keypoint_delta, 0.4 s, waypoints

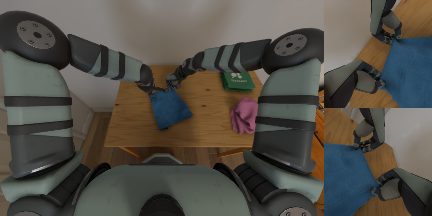R 56 504 429, 8 99 -8, -74 11 66, 3, tips 14 34 103, 17 50 106, 3 49 105, -10 44 102. L -53 505 377, 2 99 -12, 3 -12 -99, 1, tips 14 -33 103, 17 -47 106, 4 -46 105, -10 -41 102. Base. Head 0 60. Camera 563, 0 87 50, 100 0 0

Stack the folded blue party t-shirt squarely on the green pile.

R500500500497501503504500497t501514494i499486495m500494498r500499499 L500499500499500504499499495t501484493i500513495m500505498r500500500 B500500500
